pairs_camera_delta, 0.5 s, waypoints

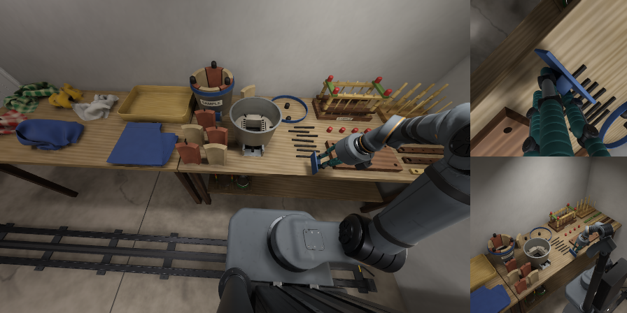R 382 30 699, -18 32 93, -98 -10 -16, 28. Base. Camera 675, 0 -54 -84

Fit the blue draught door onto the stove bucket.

position x=-39 y=-8 z=-8 rotation rx=+6.6 ry=-9.9 rz=-33.5 grip=-28 | base forward=+0 left=+0 turn_left=+0.0
